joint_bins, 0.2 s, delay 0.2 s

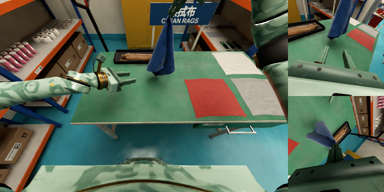R joints 99 22 -43 81 122 -127 -59, 612 -99 1149, 34 42 -84, 29 80 52, 2. L joints 82 56 -88 127 38 -28 53, 509 66 933, 53 -75 -40, -81 -59 2, 45. Torso joints 243. Base. Head 0 56. Camera 179 0 1264, 56 0 -83, 0 -100 0

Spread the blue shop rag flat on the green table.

126 127 132 125 132 125 112 0 139 131 117 124 139 141 113 105 128 128 128 128 128 128
